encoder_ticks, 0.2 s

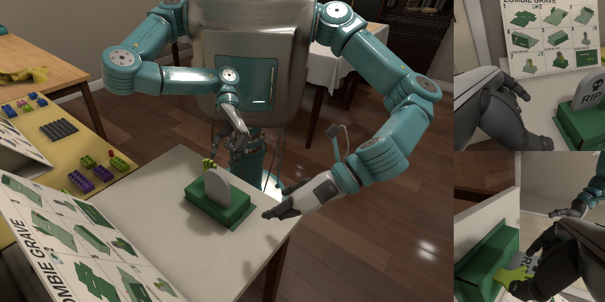R joints 92 13 -113 133 8 -99 45, 429 -15 865, 70 -35 -62, 45 89 1, 29, tips 15 16 124, 15 77 125, 7 44 74. L joints 70 44 -62 81 107 -51 4, 575 137 876, -31 -59 -74, -89 46 0, 44, tips 15 -6 124, 15 -87 125, 6 -44 74. Torso joints 229. Base. Camera 981 115 1337, -76 -16 -62, -20 98 -1
3094,2195,757,3558,2141,927,2560,29,15,16,124,15,77,125,7,44,74,2842,2552,1342,2973,3264,1462,2099,44,15,-6,124,15,-87,125,6,-44,74,229,0,0,2048

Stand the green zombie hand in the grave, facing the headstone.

3101,2194,773,3563,2161,928,2561,31,15,13,124,15,80,125,7,44,74,2843,2552,1342,2973,3264,1462,2099,45,15,-6,124,15,-87,125,6,-44,74,229,0,0,2048
